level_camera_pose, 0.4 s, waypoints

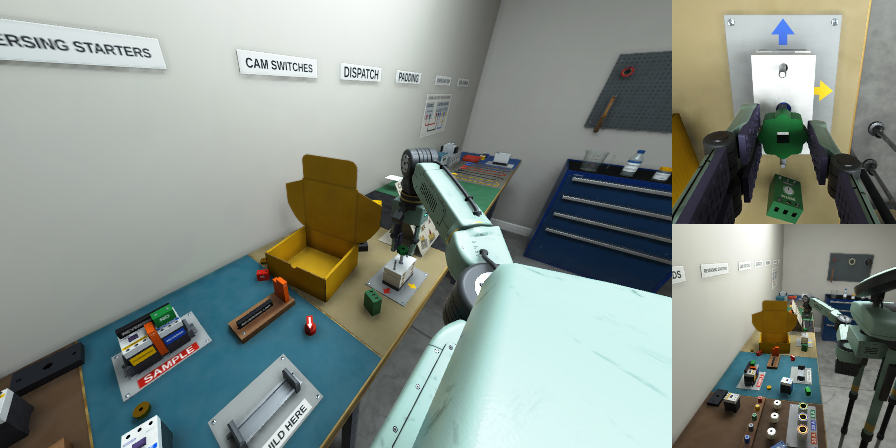R 200 392 548, 0 100 0, 74 0 -67, 34. Base. Camera 525, 0 50 87, 100 0 0
R550598387500600500574500433034 B500500500

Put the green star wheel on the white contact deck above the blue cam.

R550605387500600500575500433031
